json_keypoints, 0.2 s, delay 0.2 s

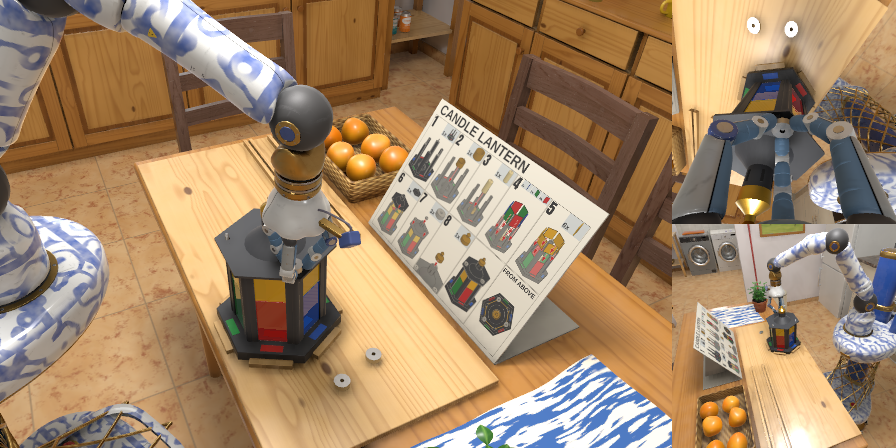R 316 -381 203, 5 11 -99, -86 51 1, 20, tips 0 -18 145, 13 9 144, -18 7 146. Base. Camera -147 -806 763, 63 48 -61, 62 -78 3
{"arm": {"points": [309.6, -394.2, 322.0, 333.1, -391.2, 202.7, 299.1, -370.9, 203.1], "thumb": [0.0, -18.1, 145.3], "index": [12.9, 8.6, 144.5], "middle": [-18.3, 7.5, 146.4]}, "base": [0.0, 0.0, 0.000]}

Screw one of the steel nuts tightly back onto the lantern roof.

{"arm": {"points": [310.1, -394.4, 326.1, 332.7, -394.5, 206.3, 299.9, -366.9, 207.7], "thumb": [0.0, -20.1, 145.3], "index": [14.5, 9.7, 144.6], "middle": [-18.7, 7.6, 145.3]}, "base": [0.1, 0.0, 0.000]}
